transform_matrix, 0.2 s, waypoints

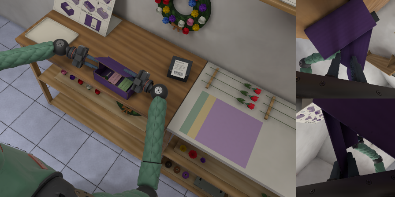R 767 21 933, 10 100 -2, -69 5 -72, 10. L 751 185 903, 16 -96 -21, 69 -4 73, 24. Base. Camera 83 -366 1987, 49 17 -85, 47 -88 10
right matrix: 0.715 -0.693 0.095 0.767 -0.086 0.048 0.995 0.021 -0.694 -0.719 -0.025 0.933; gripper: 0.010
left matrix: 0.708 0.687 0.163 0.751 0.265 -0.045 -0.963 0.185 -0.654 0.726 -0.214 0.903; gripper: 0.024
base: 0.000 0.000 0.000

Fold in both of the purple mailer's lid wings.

right matrix: 0.718 -0.691 0.085 0.766 -0.079 0.042 0.996 0.022 -0.691 -0.722 -0.024 0.932; gripper: 0.000
left matrix: 0.697 0.698 0.164 0.751 0.273 -0.046 -0.961 0.187 -0.663 0.715 -0.223 0.908
